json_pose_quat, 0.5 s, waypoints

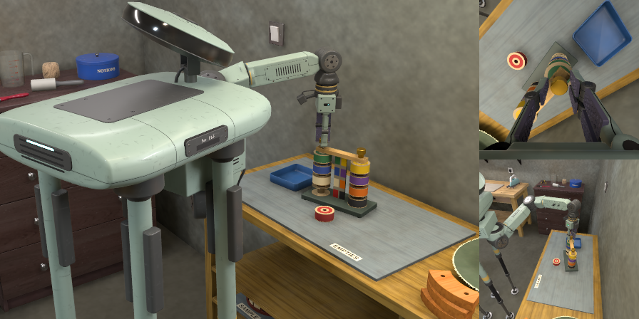R 754 9 210, 0 0 -100, 80 59 0, 34. Base. Camera -832 -916 866, 73 58 -37, 62 -79 0
{"arm": {"position": [0.754, 0.009, 0.210], "rotation": [0.001, -0.451, -0.893, 0.001], "gripper": 0.034}, "base": [0.000, 0.000, 0.000]}

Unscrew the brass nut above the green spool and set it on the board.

{"arm": {"rotation": [0.001, -0.766, -0.642, 0.001]}}
